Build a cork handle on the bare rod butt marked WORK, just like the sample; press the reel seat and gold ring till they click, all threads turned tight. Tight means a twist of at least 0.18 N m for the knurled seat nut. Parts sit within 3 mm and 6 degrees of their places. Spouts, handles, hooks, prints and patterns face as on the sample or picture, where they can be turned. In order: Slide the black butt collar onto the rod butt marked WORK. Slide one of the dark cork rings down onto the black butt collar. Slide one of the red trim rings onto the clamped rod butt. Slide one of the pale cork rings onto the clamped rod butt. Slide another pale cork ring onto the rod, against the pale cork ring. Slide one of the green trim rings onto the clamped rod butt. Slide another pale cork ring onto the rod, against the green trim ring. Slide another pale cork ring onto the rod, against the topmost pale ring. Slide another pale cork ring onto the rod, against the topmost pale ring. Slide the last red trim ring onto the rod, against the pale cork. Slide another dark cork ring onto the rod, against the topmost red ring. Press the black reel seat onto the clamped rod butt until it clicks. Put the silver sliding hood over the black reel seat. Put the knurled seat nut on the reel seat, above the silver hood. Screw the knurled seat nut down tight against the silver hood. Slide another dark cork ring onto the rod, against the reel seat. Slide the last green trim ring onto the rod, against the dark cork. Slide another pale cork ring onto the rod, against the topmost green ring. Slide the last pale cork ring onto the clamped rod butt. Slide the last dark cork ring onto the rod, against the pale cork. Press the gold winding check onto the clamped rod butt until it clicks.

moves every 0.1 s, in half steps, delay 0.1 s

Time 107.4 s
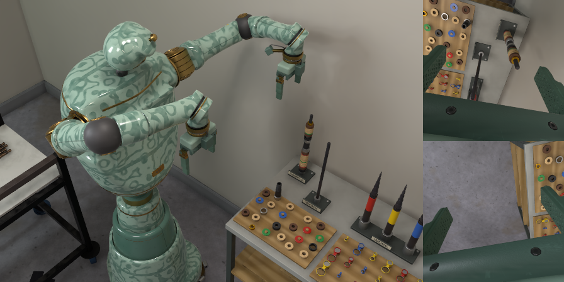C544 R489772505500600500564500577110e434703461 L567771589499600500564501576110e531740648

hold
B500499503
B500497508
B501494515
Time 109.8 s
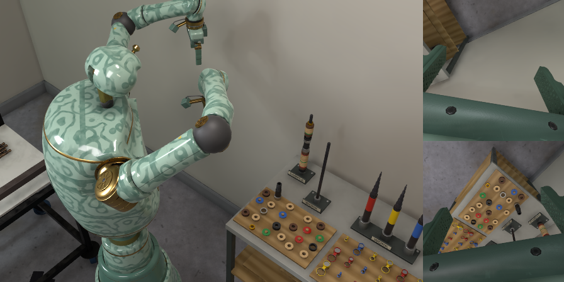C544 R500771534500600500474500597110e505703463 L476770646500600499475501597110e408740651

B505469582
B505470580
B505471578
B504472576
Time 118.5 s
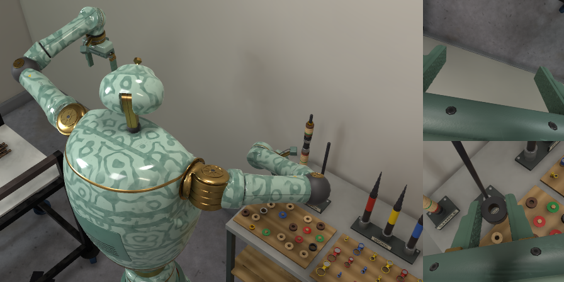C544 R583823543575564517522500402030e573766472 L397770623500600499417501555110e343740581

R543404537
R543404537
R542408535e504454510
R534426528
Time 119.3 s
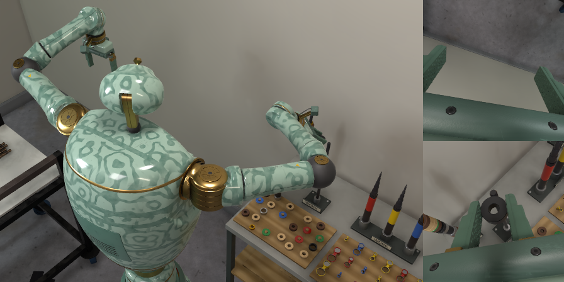C544 R596795554575564517522500402030e574753476 L397770623500600499417501555110e343740581

hold
R524500502
R544502507
R542510507
R528516506500500500500
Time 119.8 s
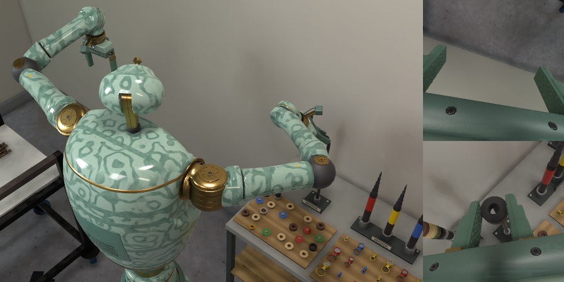C544 R602796555575564517522500402030e574754475 L397770623500600499417501555110e343740581

R514510502
R502502500
hold
hold
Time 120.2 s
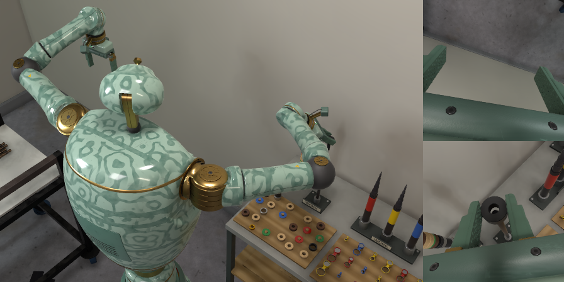C544 R605798556575564517522500402030e574755476 L397770623500600499417501555110e343740581

R502502502
R502508504
R500518502
R500526500
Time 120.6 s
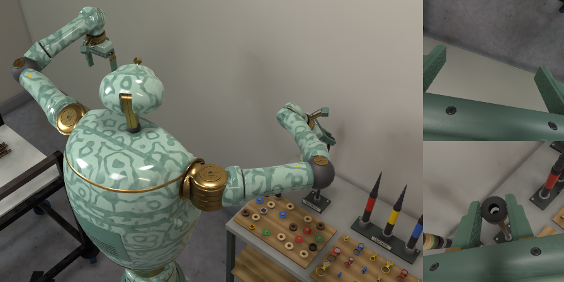C544 R605800556575564517522500402030e574756476 L397770623500600499417501555110e343740581

R500518500
hold
R500500500
hold
R500504500
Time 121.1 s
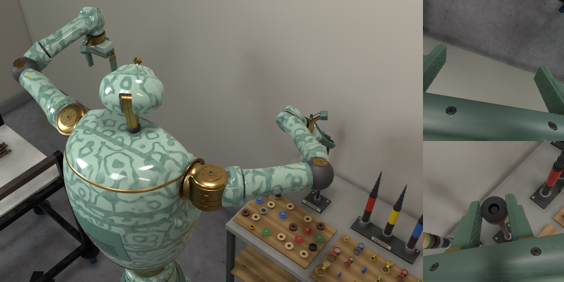C544 R605802556575564517522500402030e573757476 L397770623500600499417501555110e343740581

R500524498
R500550498500498500500
R500576500500496500500
R500594500500494500500
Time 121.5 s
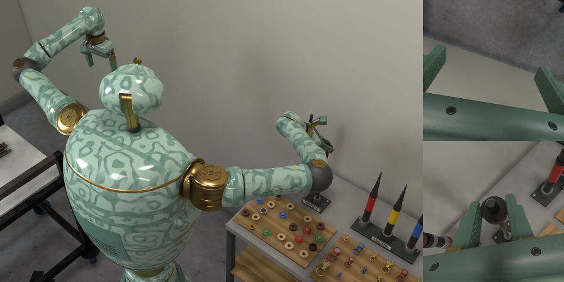C544 R605812556575564518523500403030e573761477 L397770623500600499417501555110e343740581

R498602498500494500500
R498602498502494500500e488538512
R498602498500494500500
R498600498500494500500
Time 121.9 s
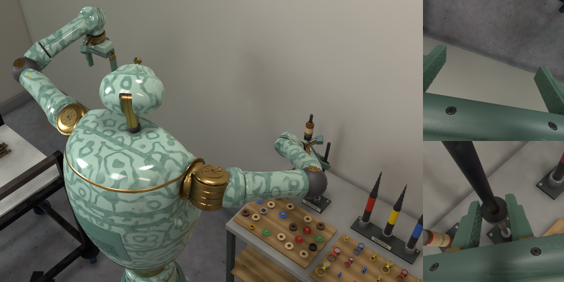C544 R605835556574564521527500404030e570770480 L397770623500600499417501555110e343740581

R498600498
R498600498500496502500
R496602498500496502500
R496600498
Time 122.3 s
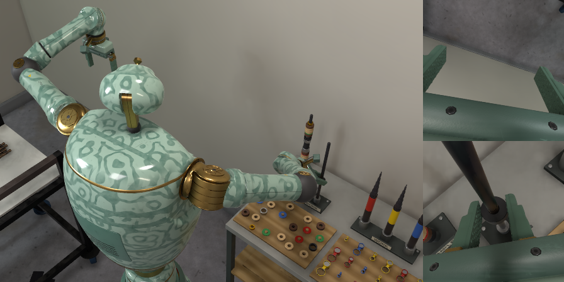C544 R605858556573564523530501405030e564781485 L397770623500600499417501555110e343740581

R496590498
R496578498
R496558498
R496536498
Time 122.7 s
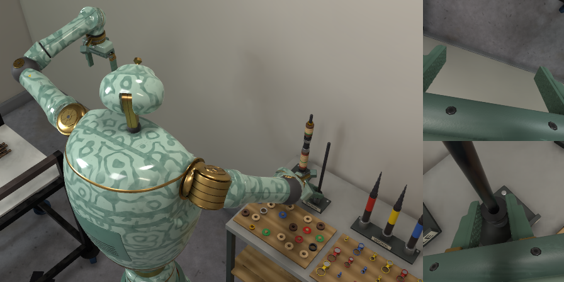C544 R605875557573564523530500405030e555792491 L397770623500600499417501555110e343740581

R496516498
R496506498
hold
hold
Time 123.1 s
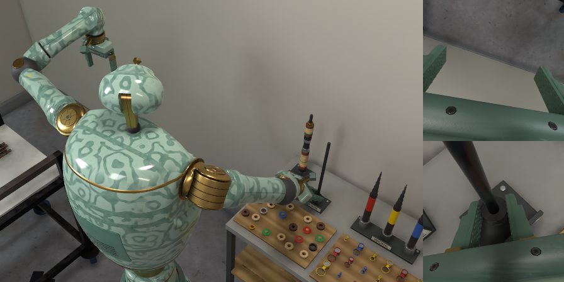C544 R605876557574564523530500405030e553793492 L397770623500600499417501555110e343740581

R496506498500500502512
hold
hold
hold
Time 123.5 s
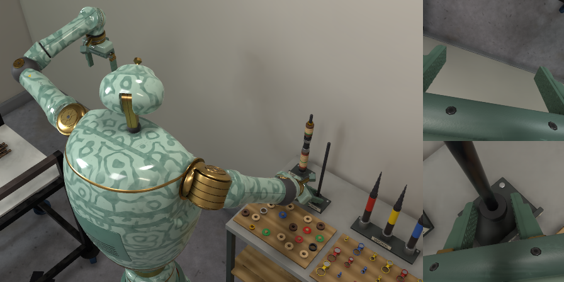C544 R605877556573564523530501405042e553793492 L397770623500600499417501555110e343740581

R492490498
R478474492e526478484
R466462486
R462458481
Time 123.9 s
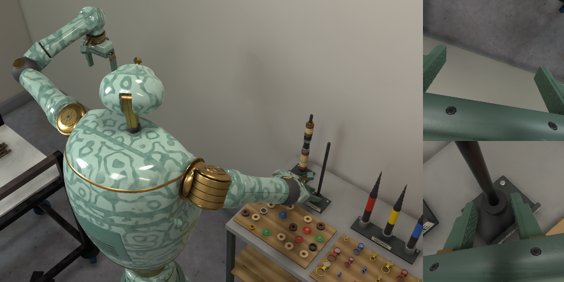C544 R600872555573564524530501405042e558789488 L397770623500600499417501555110e343740581

R474464466500502500500
R493476446500504500500
R511488428500506500500
R523496412498508500500
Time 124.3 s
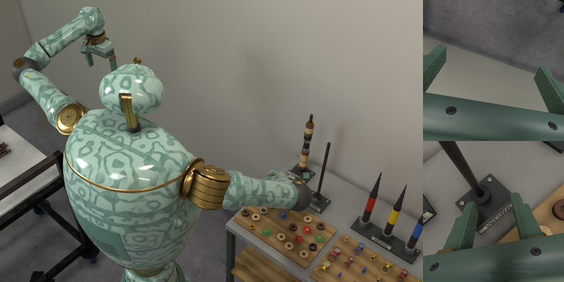C544 R598867544573564522528501404042e564786477 L397771623500600499417501555110e343740581

R529502408498508500500
R527512416500508500500
R521522438500506500500
R512532464500504500500
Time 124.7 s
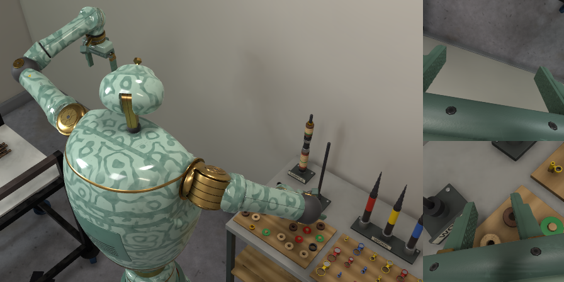C544 R603869527574564517522500403042e567784466 L397770623500600499417501555110e343740581

R504528484
R500514494
hold
hold
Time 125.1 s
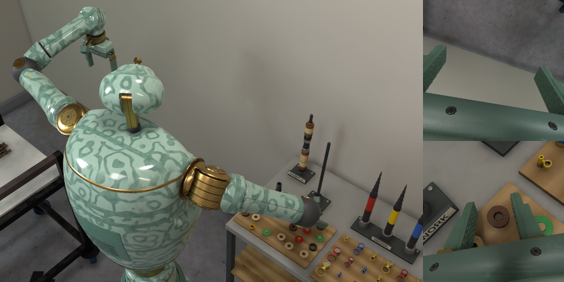C544 R604873524575564517522500402042e566786466 L397770623500600499417501555110e343740581

R500516500
R500532500
R500536500e486518520
R498530500e488514520
